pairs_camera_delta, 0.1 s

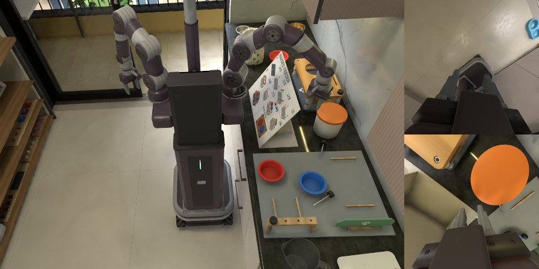R 530 -141 1497, 4 61 79, 80 46 -39, 28. L -393 -258 1808, 4 64 77, 75 -53 40, 56. Base. Camera 1260, -4 -64 -77

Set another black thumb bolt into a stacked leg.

R: position x=+2 y=+47 z=-23 rotation rx=-1.3 ry=-3.0 rz=-3.6 grip=-1 | L: position x=+0 y=+0 z=+0
